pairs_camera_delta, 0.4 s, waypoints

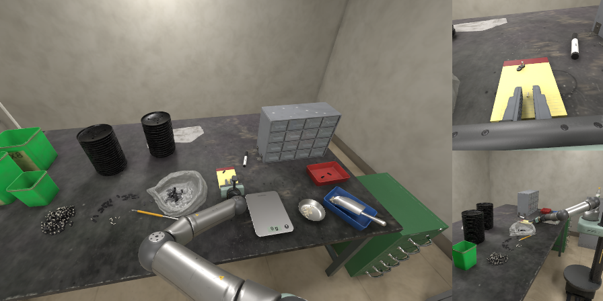R 14 166 1006, -15 -29 94, 99 -10 13, 16. Base. Camera 790, 0 -77 -64

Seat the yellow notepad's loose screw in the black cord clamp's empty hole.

position x=+0 y=+1 z=+1 rotation rx=-0.2 ry=+0.0 rz=+0.0 grip=-12 | base forward=+0 left=+0 turn_left=+0.0
